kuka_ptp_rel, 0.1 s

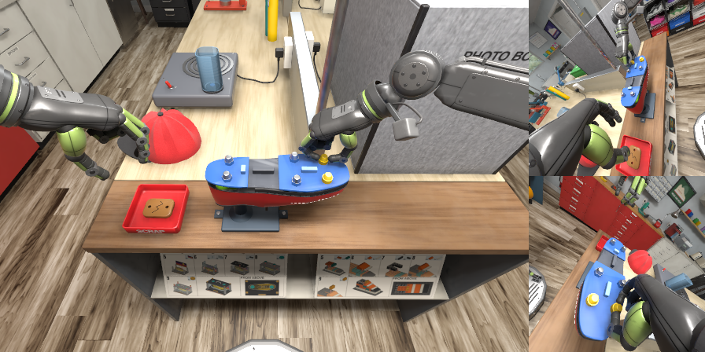R joints 97 49 -98 101 113 -54 -33, 471 -122 992, 0 0 -100, 21 98 0, 7, tips 18 32 106, 18 62 108, 6 45 65, -10 43 58, -22 41 53. L joints 109 78 -89 127 105 -65 1, 375 224 1089, 1 -3 -100, -64 76 -3, 44, tips 15 -18 124, 24 -76 126, 6 -77 125, -10 -40 66, -22 -39 59. Torso joints 422. Base. Head 0 50. Camera 100 1 1387, 64 0 -77, 0 -100 0

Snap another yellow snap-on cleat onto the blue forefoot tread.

R: PTP_REL {A1 0.05, A2 0.00, A3 0.04, A4 0.00, A5 0.03, A6 -0.07, A7 0.03}
R: SET_thumb({thumb_x 0.0, thumb_y -1.5, thumb_z 0.5})
R: SET_index({index_x -0.1, index_y 2.5, index_z 0.6})
L: GRIP(44.0)
